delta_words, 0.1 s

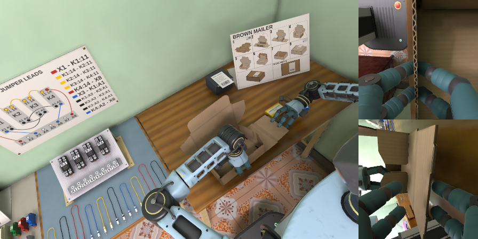R 302 821 538, -78 35 -52, 34 93 12, 34, tips 19 -26 130, 19 24 130, -19 24 130, -19 -25 130. L 99 804 346, 16 99 -4, -51 11 85, 0, tips 19 4 131, 19 -9 130, -19 -8 130, -19 5 130. Base. Camera 888, -14 79 60, 98 18 0

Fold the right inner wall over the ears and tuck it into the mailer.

R left 42 up 7 near 13 tipnear 5 cw 2 tipleft 7 open 3t500498501i500504501m500504501r500497501 L right 1 down 2 tipleft 1 open 1t500480488i500528483m500529482r500474482 B500500500
